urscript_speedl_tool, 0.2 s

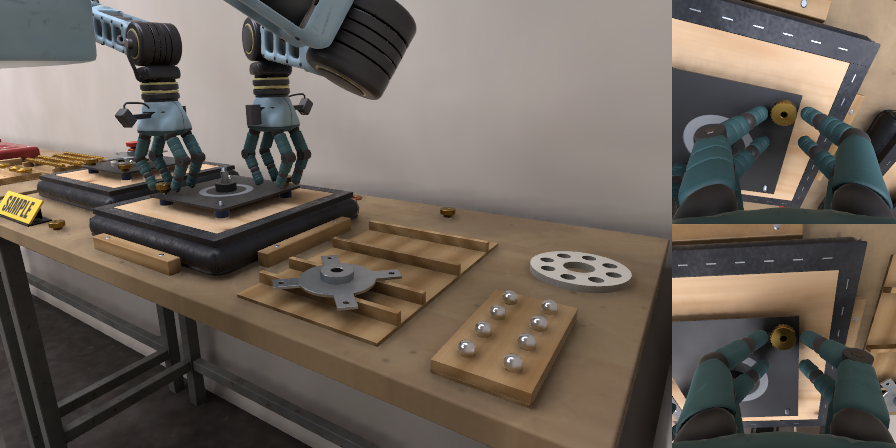R -106 165 815, 0 100 -1, 78 0 -62, 33, tips 19 -24 131, 19 25 131, -19 25 131, -19 -25 131. L -288 167 818, 0 100 -1, -91 0 42, 33, tips 18 25 131, 19 -25 131, -19 -25 131, -19 24 130. Base. Camera 255, -1 30 95, 100 3 0

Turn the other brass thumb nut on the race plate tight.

speedl(in_tool([0.009, 0.036, -0.003, -0.01, 0.02, -1.96]), a=5) # right
rq_move(179) # right
set_thumb([0.000, 0.000, 0.000]) # right
set_index([0.000, 0.000, 0.000]) # right
set_middle([0.000, 0.000, 0.000]) # right
set_ring([0.000, 0.000, 0.000]) # right
speedl(in_tool([0.006, 0.036, -0.002, 0.01, 0.02, -1.97]), a=5) # left
rq_move(180) # left
set_thumb([0.000, 0.000, 0.000]) # left
set_index([0.000, 0.000, 0.000]) # left
set_middle([0.000, 0.000, 0.000]) # left
set_ring([0.000, 0.000, 0.000]) # left
set_base([0.000, 0.000, 0.00])
